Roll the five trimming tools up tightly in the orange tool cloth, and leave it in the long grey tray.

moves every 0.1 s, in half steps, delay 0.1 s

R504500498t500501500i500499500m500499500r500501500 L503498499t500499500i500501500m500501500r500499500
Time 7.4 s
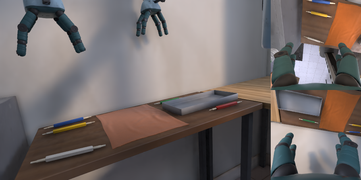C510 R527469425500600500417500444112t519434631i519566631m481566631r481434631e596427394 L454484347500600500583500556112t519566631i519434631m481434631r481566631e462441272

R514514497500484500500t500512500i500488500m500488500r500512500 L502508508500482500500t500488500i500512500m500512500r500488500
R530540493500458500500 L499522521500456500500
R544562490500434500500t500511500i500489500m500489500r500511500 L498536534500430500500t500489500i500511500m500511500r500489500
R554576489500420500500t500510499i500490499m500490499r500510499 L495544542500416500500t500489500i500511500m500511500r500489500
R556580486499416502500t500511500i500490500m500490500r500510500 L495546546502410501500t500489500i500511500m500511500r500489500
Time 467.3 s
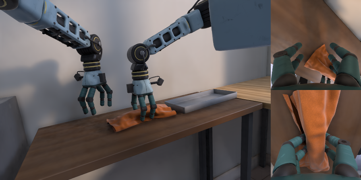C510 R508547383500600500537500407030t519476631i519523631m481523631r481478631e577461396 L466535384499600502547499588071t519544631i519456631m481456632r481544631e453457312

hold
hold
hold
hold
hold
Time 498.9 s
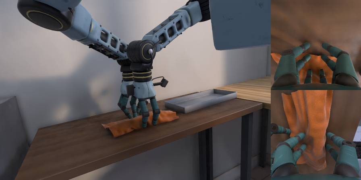C510 R507546371495599511537512408054t519464631i519535631m481535631r481464631e572455392 L497548395499600504593500538029t519523631i519477631m481477631r481523631e467464329

L492500519
Rr500501499 L495500513m500499501
Rr500502499
hold
Rr500502500
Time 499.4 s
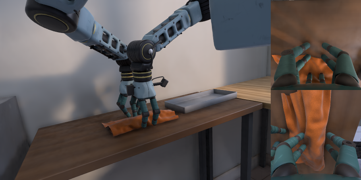C510 R507546371495599512537512408054t519464631i519535631m481535631r481464631e572455392 L496548399498600504593500538029t519523631i519477631m481477631r481523631e469465330

hold
Rt500502500 Lm500498501
hold
hold
hold
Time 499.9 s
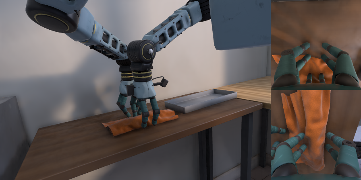C510 R507546371495599512537512408054t519465631i519535631m481535631r481465631e572455392 L496548399498600505593500538029t519523631i519477631m481478631r481523631e469465330

hold
hold
Rr500501501 Lm500497500
hold
Rt500502501
Rr500501500 L501500498
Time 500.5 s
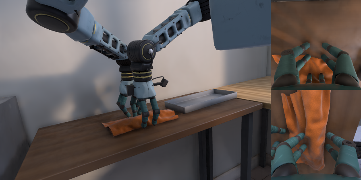C510 R507546371495599512537512408054t519465631i519535631m481535631r481465631e572455392 L496548399498600505593500538029t519523631i519477631m481477631r481523631e469465330

hold
hold
hold
Rt500501499
hold
hold
